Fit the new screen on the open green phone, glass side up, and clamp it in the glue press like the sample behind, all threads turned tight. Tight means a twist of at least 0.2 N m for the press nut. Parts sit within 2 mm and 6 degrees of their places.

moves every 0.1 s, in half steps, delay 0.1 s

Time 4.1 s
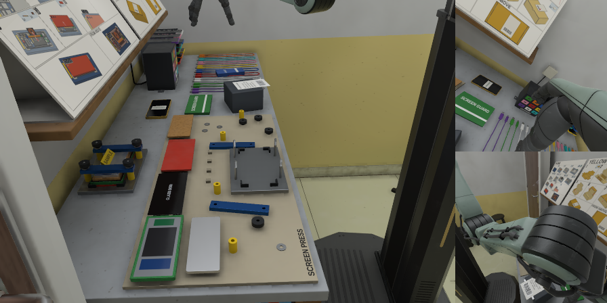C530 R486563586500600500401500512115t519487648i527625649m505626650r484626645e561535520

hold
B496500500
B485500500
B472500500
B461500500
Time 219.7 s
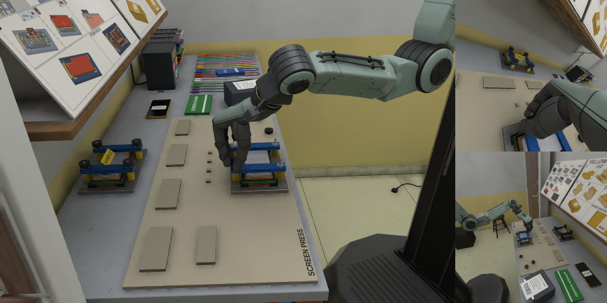C530 R501609421498600500435498576011t527539650i528566651m505572653r486552567e601562437

R512504502501566496500t502501500i499500500m501489496
R512504502501566496500t501502499i500502500
R514504502501546496500t499502500i500503501m500487495
R513502498501520498500t499501499i500501500m500488495
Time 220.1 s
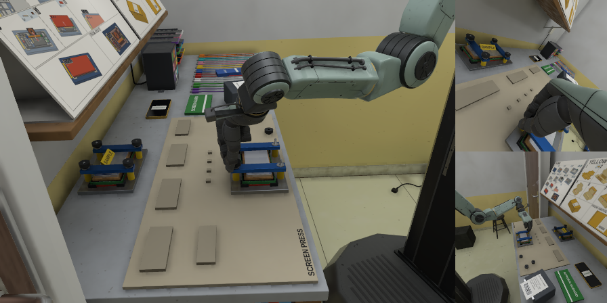C530 R501609422499600501477498597009t530541650i527567651m506572653r486552567e589556431

Rt497502499i500497499
Rt494502499i499495498m501491496
Rt494501500i499495499m500492497
Rt498501500i500498500m500497499
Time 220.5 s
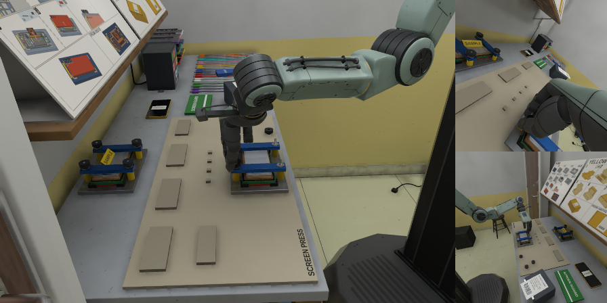C530 R502609422499600502482498598010t530541650i528568652m505570653r486552567e589556431

Rt501500500i500501500m500501500
Ri500501500
Rt501499500i499501500
Rt500498500i499500499m500499499
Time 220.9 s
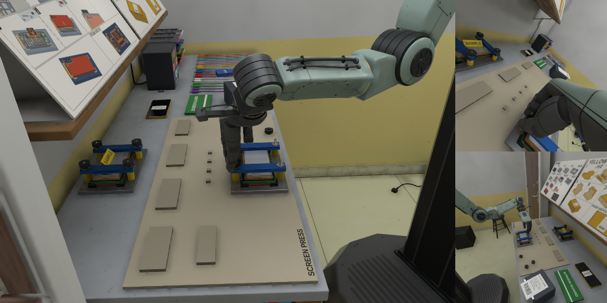C530 R502609422499600502482498598013t531541650i528571652m505573654r486552567e589556431

Rt500497500i499501499m500500499
Rt498495499i499507499m500504498r500499502
Rt494493499i501512499m501506497r500498506
Rt492492499i502514498m502509496
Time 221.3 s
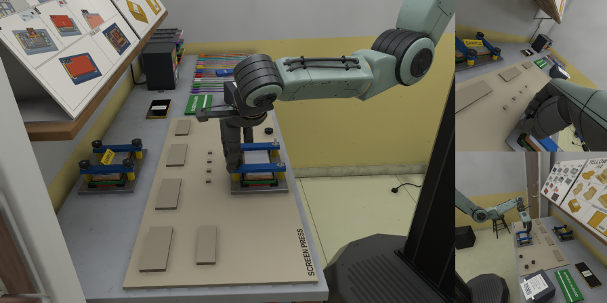C530 R502609421499600502482498598020t530537649i527576652m505576652r486551568e589556431

Rt492495500i503506498m502505499r500499507
Rt494499500i502499499m502501500r500499506
Ri501495500r500499506
hold
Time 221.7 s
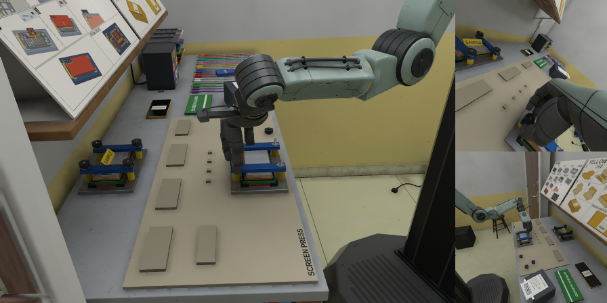C530 R502610421500600502482498598033t522531649i530584650m507582650r486549576e589556431

hold
R502498501500496500500
R502498501500488500500
R502500501500468500500t499500500
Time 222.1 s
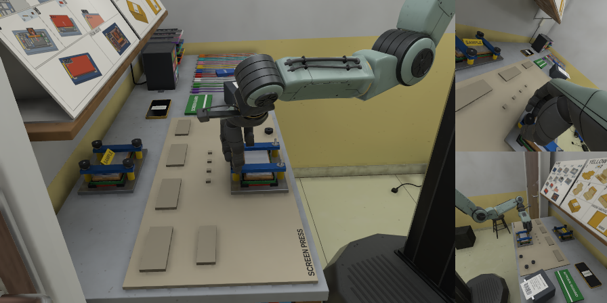C530 R503609421500600502479498598030t520532649i530580650m508580650r486549579e590557431

R502500501500444500500
R504500501500428500500
R502498501499420502500
R502500501499420502500
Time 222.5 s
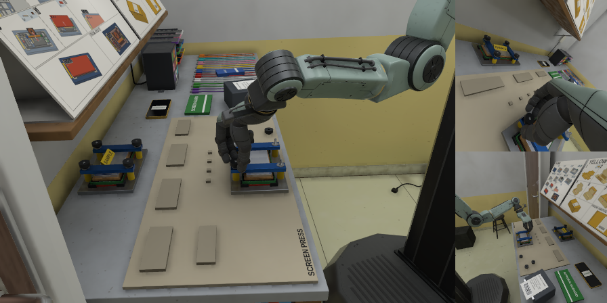C530 R503609421500600501439499579030t519532649i530580650m508580650r486549579e604563439

R501500503499424502500
R499500502499430502500
R500500500499434502500
R500500500498438499500
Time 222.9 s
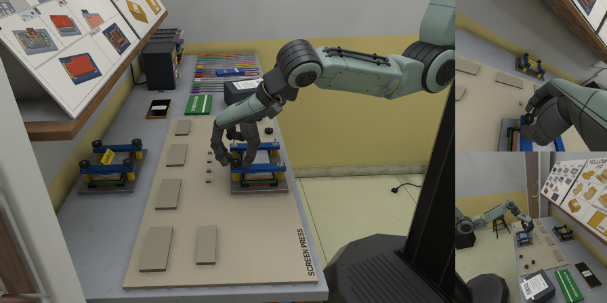C530 R503609422499600501408498539030t519532649i530580650m508580650r486549579e612566445

R499500502498440499500
R499500502499442502500
R499500502499444502500
R500500500498444499500
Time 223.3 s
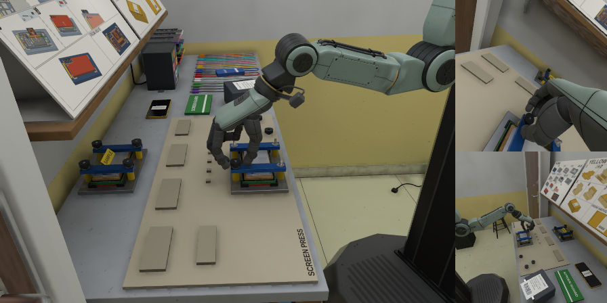C530 R503609422498600500401498487030t519532649i530580650m508580650r486549579e616567450

R500500500498444499500
R499500502500450500500
R499500502500470500500
hold
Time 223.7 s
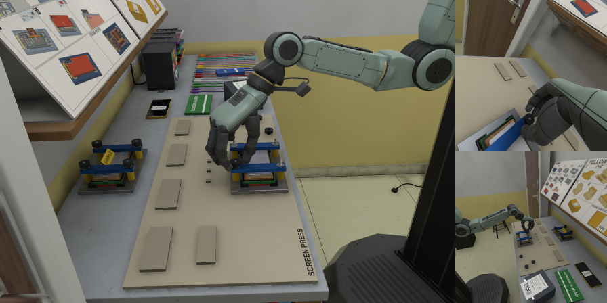C530 R503609422498600500412498453030t519532649i530580650m508580650r486549579e613567451

hold
Rt500501500m500499500
Rt500505500i500497500m500496500
Rt500506500i500496500m500495500
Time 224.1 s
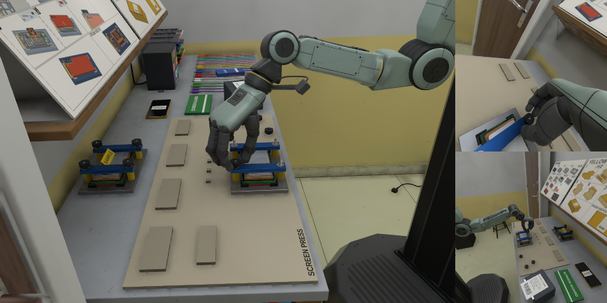C530 R503609422498600499414498449030t519532649i530580650m508580650r486549579e612566451

Rt500505500i500495500m500495500
Rt500505500i500495500m500495500
Rt500500499i500495500m500494500
Ri500495500m500500499
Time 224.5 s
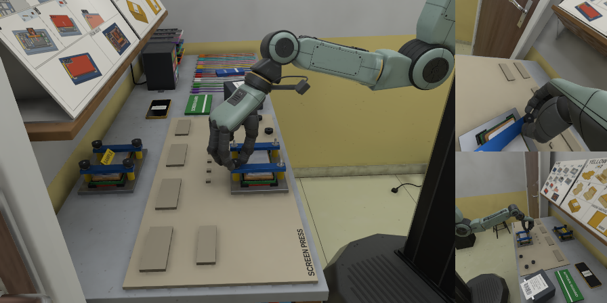C530 R503609422498600499414498449019t519537649i530575650m508575651r486549579e612566451

Rt501510497i500497498m500495497
Rt502526493i499491497m499489495r500500497
R502500501t504535487i498487494m499484493
Rt502527491i498489497m499487495r500500496
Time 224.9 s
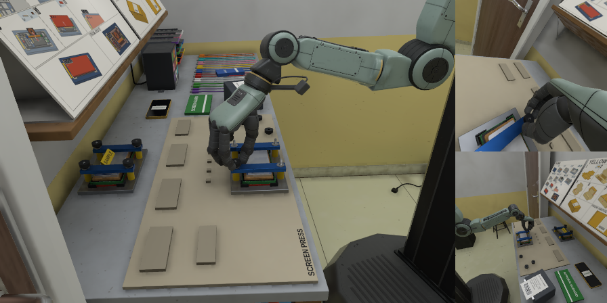C530 R503609422499600499414498449016t520539648i531573650m508574650r486549578e612566451

Rt502527490i498487496m500486494r500500497
Rt502530488i498486495m500484493r500500497
Rt503534486i497484494m500483492r500500497
Rt503536484i497484493m499482491r500501497
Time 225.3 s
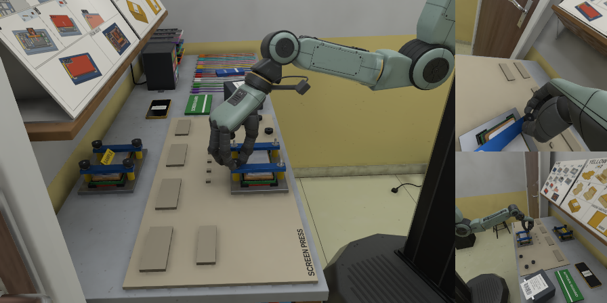C530 R503609422499600499414498449015t520539649i531573650m508574650r486549574e612566451

Rr500501497
R500500500500502500500r500501497
hold
Rr500501497
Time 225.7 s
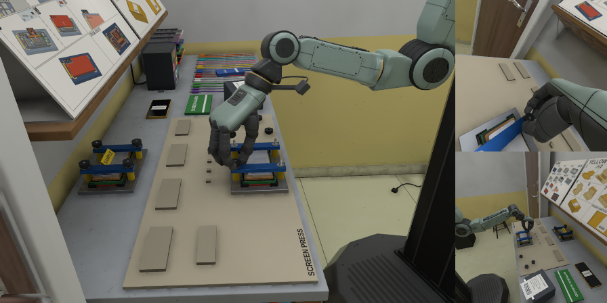C530 R503609422499600499413498450015t520540648i531573649m508574650r486550570e612566451

hold
hold
Rt510534485r500501499
Rt513534486
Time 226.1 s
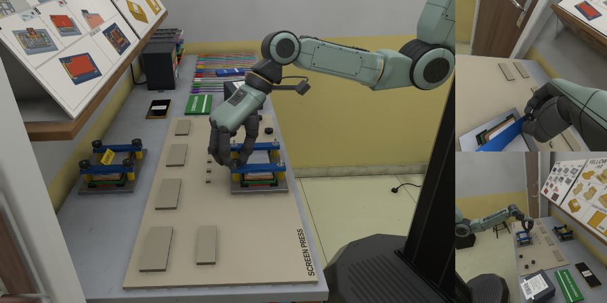C530 R503609422499600499413498450015t521540648i531573649m508574650r486551568e612566451

Rt514533486
Rt510531486i497484494m499483492
Rt505530487
Rt503530487m499484493
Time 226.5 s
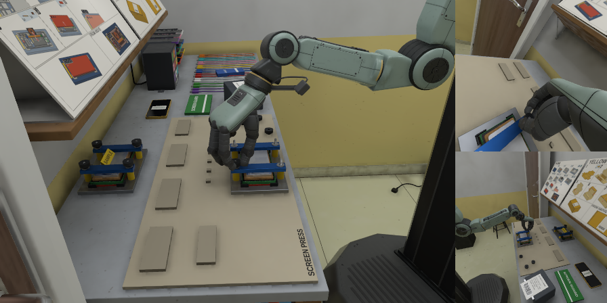C530 R503609422498600499414498450003t537549645i530571649m508572649r486552567e612566451

hold
Rt495510495
Rt496509495
hold
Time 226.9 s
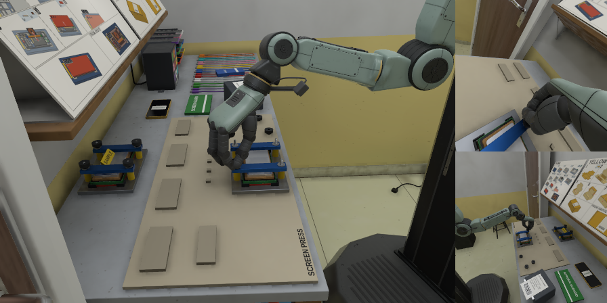C530 R502610421498600499413498450000t536562640i529567647m508568648r486552567e612566451

hold
hold
hold
hold
hold
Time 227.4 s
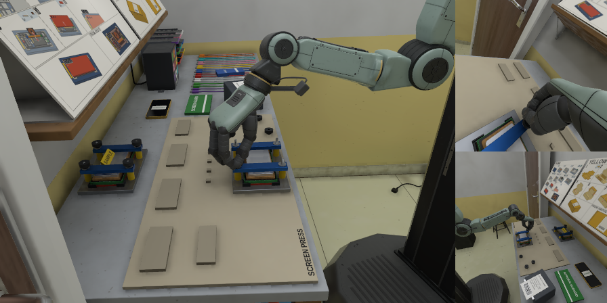C530 R503610422499600499413498450000t537562640i529567647m508567647r486552567e612566451

hold
hold
hold
hold
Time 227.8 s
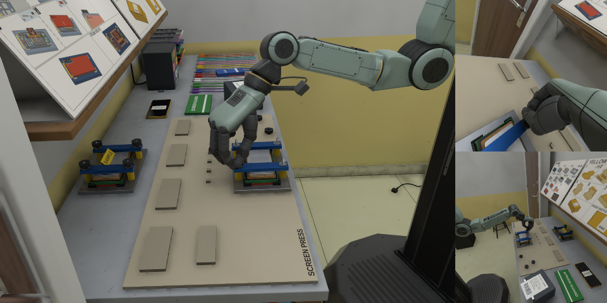C530 R503609422498600499413498450000t538562640i529568648m508565646r486552567e612566451

hold
hold
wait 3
R504496501t486477509i502506503m500512505r500498509
Rt485473508i501510502m500518505
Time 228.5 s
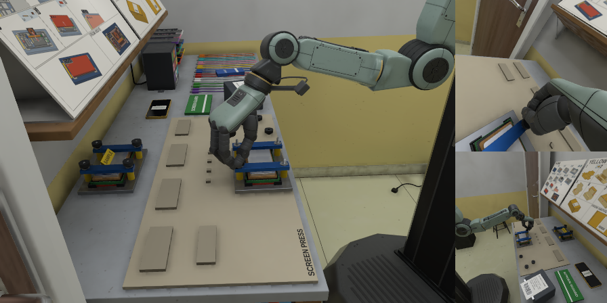C530 R503609422499600499413498450000t538562639i529568648m508563646r486552567e612566451

R502492501t485469508i501513502m500524505
R502496507t483468506i500512501m500514501r500499506
R501496511500492500500t485469504m500505499
R500492508500484500500t483476502i500503500m500499499
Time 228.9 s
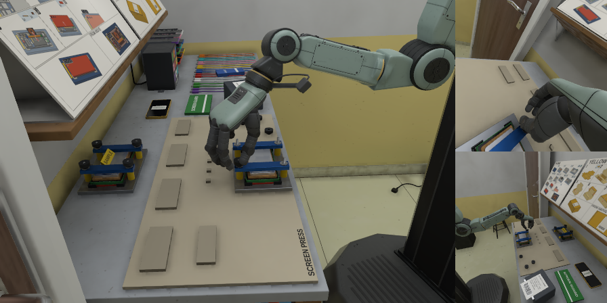C530 R503607421498600499414498449032t526533648i530583651m508586651r486549578e612566451

R499492504500474500500t492491500
R503494499500466500500t500506500
R504496499500464500500t505511500
R504496501500464500500
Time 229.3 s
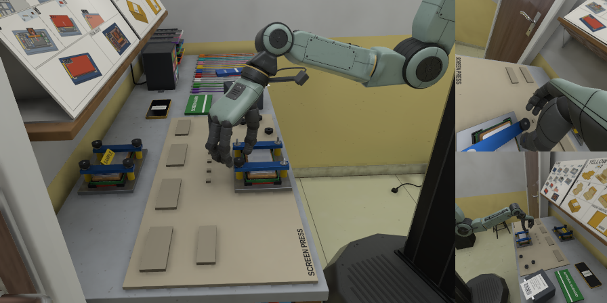C530 R503606422498600499424498435046t515519648i530584650m508584650r486549580e608566452

R503500503500466500500
R501500503500464500500t501502500
R502500501501464498500
R502500501501466498500
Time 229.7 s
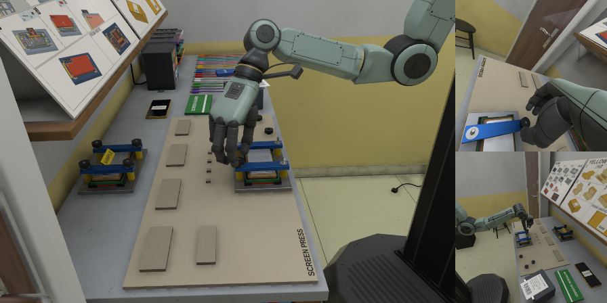C530 R504606422498600498445498416037t519528649i530584650m508584650r486549580e602564453

R502500501500470500500
R502500501500474500500
R504502501499484497500
hold
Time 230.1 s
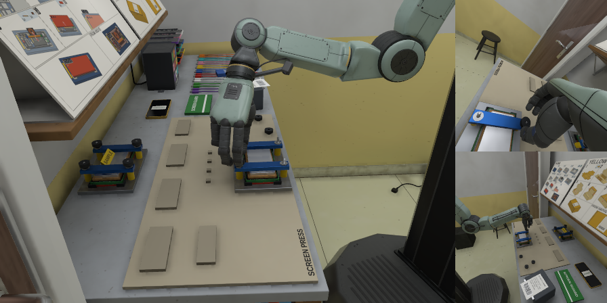C530 R505606422499600498468498405037t519528649i530584650m508584650r486549580e595561453

R501500498500500500500
hold
R500500500t500501500i501497500m500498500
R501506504t500504500i501493500m500495500
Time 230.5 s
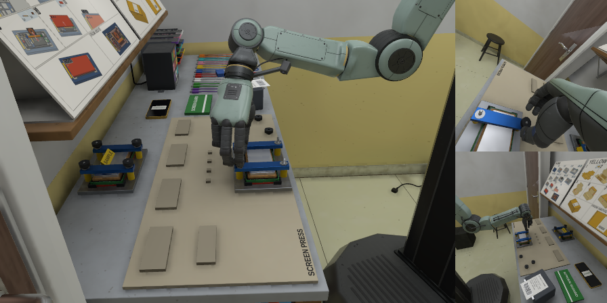C530 R505606422499600498469498405037t519528649i530584650m508584650r486549580e595561453

R502514507
R501514504t500504500i500493499m500495500
R499510502t500504500i500493499m500495500
Rt500504500i500494500m500495500
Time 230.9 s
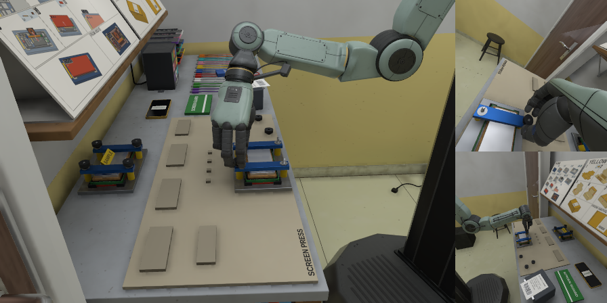C530 R505608423499600498469498405027t519532649i531577650m508579650r486549580e595562454

Rt500504500i500495500m500495500
Rt500504500i499500500m500495500
Rt500501500i499498500m500499500
Rt501507498i499495498m500497498r500500498
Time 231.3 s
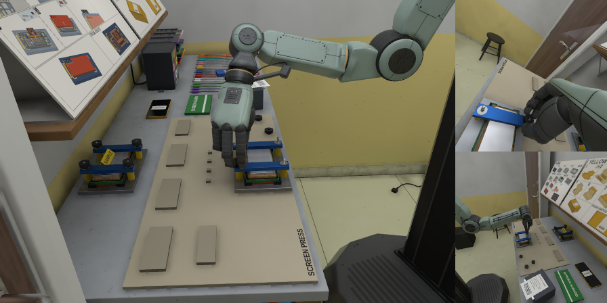C530 R505609423499600498469498405019t519536649i531573650m508574651r486549580e595562454

Rt501513496i499491498m500494497r500500496
Rt501514496i499492497m500493497
Rt501514496i499491497m500493497r500500496
Rm500493497r500500497
Rt501514496r500500497
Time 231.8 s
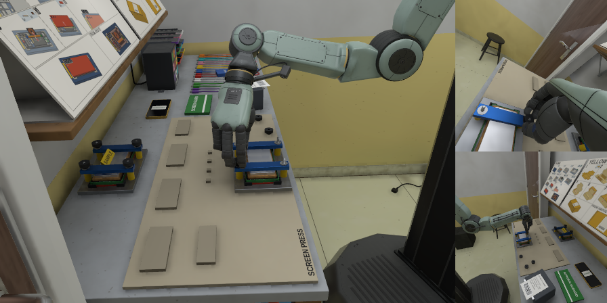C530 R505609423499600498469498405016t520537648i531571650m508574650r486549575e595562454

Rt501516495i498491497m499492497r500501497
Rt501518495i497490497m499491497r500501497
Rt501519494m499490496r500501497
Ri498489496r500501497
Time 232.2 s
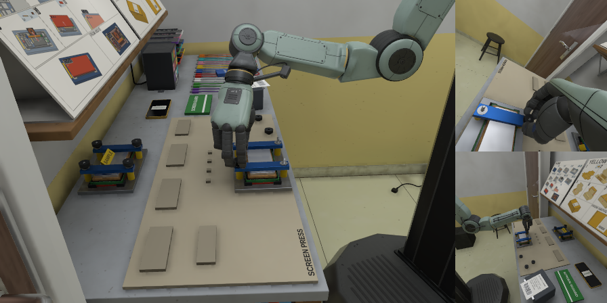C530 R505609423499600498469498405015t520537648i531571650m508573650r486550572e595562454

Ri498489496r500501497
R499502502
R499506502
R500508500
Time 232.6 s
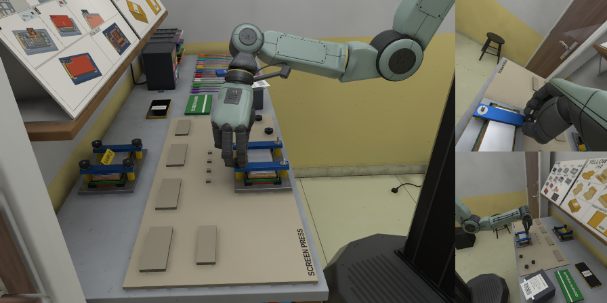C530 R505609423499600498469498405015t520538648i531571650m507573650r486551568e595562454

R500510500
R499512502
hold
hold
R499516502
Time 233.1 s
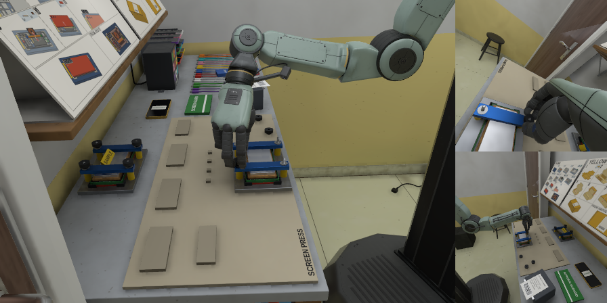C530 R505609423499600498469498405015t520538648i531570650m507573649r486551568e595562454

R499520502
hold
hold
R499512502t501523492i498488496m500490496r500501500
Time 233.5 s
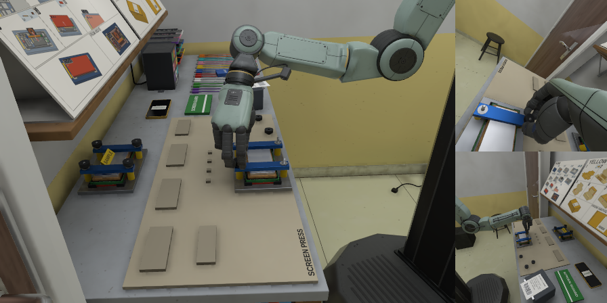C530 R505610423499600498469497405015t520537648i531570650m507572649r486551568e595562454

R499508502t502534486i497483493m500485494
R499504502t502535485i496482493m500485493
R500502500
R500502500m499484493
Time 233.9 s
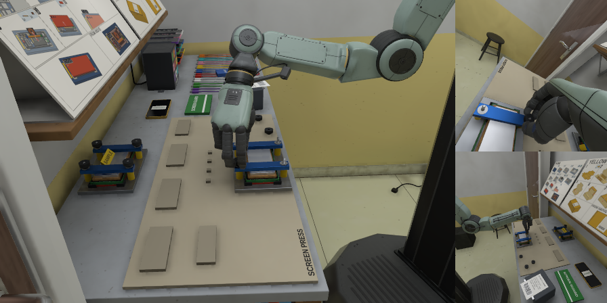C530 R505609423499600498469498405014t520538648i530570650m508573649r486552568e596562454

R499502502500502500500
R499502502500506500500
R500502500502512501500
R498502499502528501500
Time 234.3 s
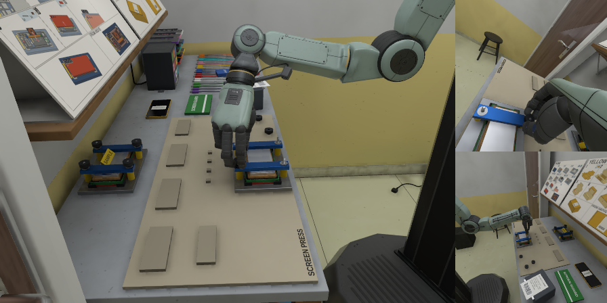C530 R505609423499600498465498406014t519539648i530571650m507573649r486552568e596562454

R497502501500542500500
R497502501500552500500
R497502501500556500500
R497502501502556501500
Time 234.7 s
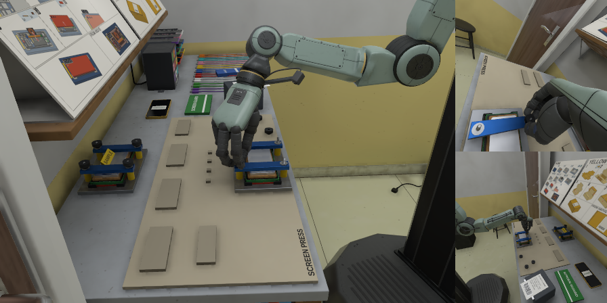C530 R506609423499600498433498426012t512540647i530568649m507574650r486552568e608565452

R497500503502550501500t512533486m500482491r500500499
R494500505501532503500
R494500505t516533487m499480491
R496500507500504500500t518533487m499480491
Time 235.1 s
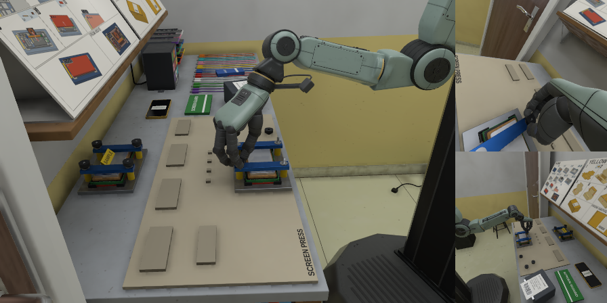C530 R506610422498600499418498443011t509540646i530566649m508575650r486552567e613567452

hold
Rt519533486
Rt515525492i498490496m499485494
Rt505509498i499496499m499494498
Rt499500500i499500500m499500500
Rt500499500i499501500
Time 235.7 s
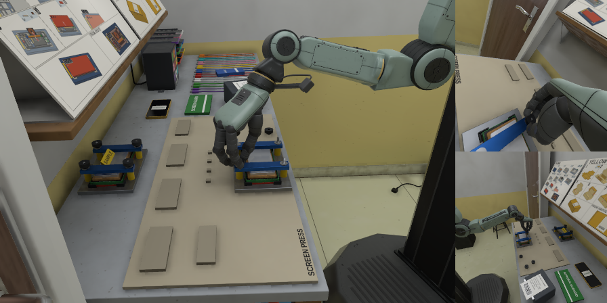C530 R506609423499600498418498443012t509539647i531567649m507575650r486552567e613567452

Rm500501500
Rt501499500i500501500
Rt501497500i500503500m500502500
Rt504493500i500511500m501506499r500499504
Rt507491501i501517500m501511499r500499506
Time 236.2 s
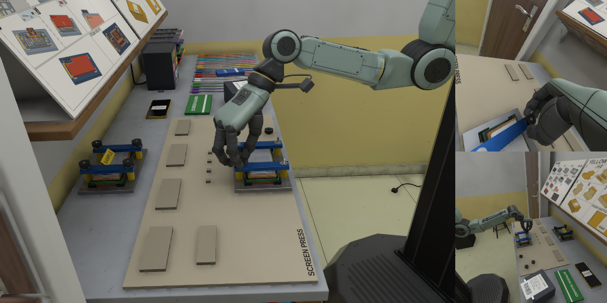C530 R506610423499600498417498444018t509537647i531569649m507578650r486552567e613567452

Rt508492502i500519500r500499507
Rt506495501i499510500m500504500r500499507
R501500498t504498501i499502501m500499501r500499506
R501500496i500497500m500497500r500498505
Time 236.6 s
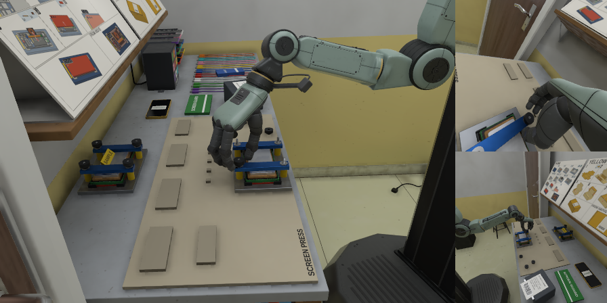C530 R505610424498600498417498444041t517528648i531588649m508587650r486550576e613567452

Ri500497500m500498500
Rt501500500
R499500502
hold
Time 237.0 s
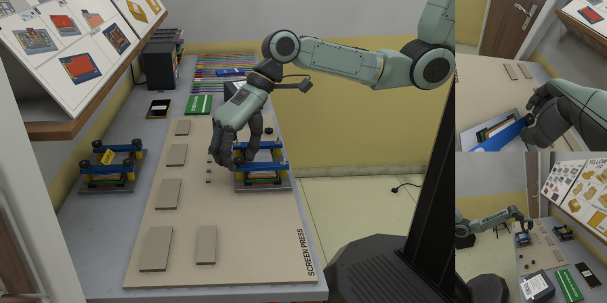C530 R505610423498600499417498444038t519527649i531585649m508585650r486548579e613567452

hold
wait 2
R501482503
R504464508
R513460531
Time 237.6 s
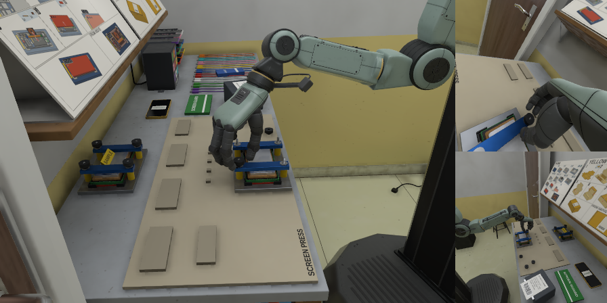C530 R505607424498600499417498444038t519527649i531585649m508585650r486548579e613567452

R523468560
R531484581501498498500
R534500592
R535512595500498500500
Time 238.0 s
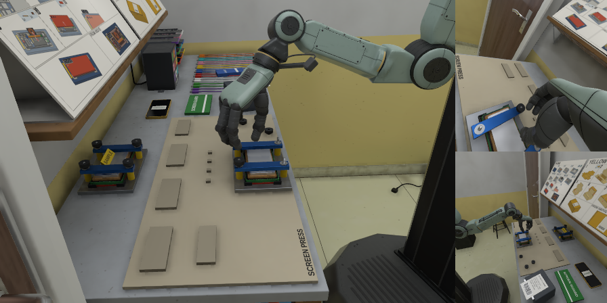C530 R511601438498600499417498444038t519527649i531585649m508585650r486548579e618567455

R535516595500496500500
R535518595
R535520595503498499500
R536520593503498499500
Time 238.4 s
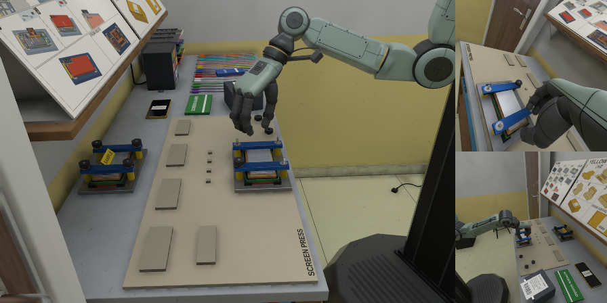C530 R518604457498600498418497442038t519527649i531585649m508585650r486548579e621568456

R536520593
R533520583501498498500
R526520571
R517520552503498499500
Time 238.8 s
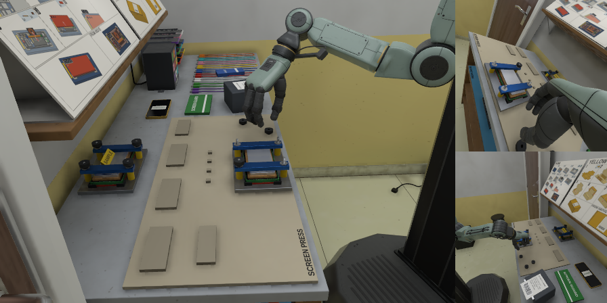C530 R526609478498600498419497441038t519527649i531585649m508585650r486548579e622568459

R511520533
R506512514
hold
hold
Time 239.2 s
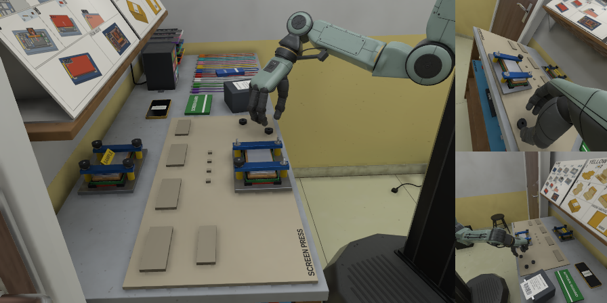C530 R529612485498600498420498440038t519527649i531585649m508585650r486548579e622568460

hold
R498512499
R498526499
R500532500
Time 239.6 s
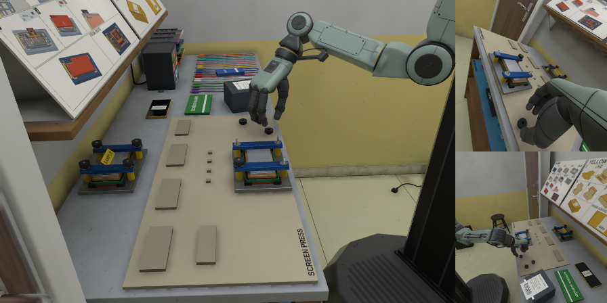C530 R528614485499600499420498440038t519527649i531585649m508585650r486548579e622568460

R500530500
R500524500
R500516500
R500508500
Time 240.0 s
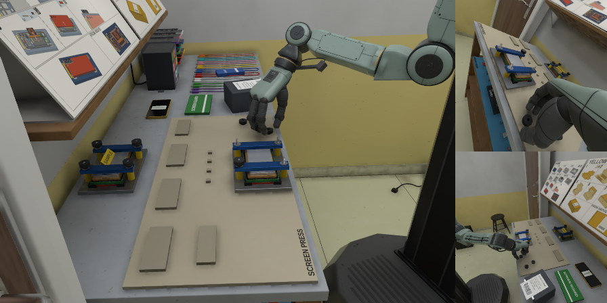C530 R528620485499600499420498440038t519527649i531585649m508585650r486548579e622568460

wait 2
Rt500501500m500498500
Rt500505500i500497500m500495500
hold
Rt500504500i500497500m500495500
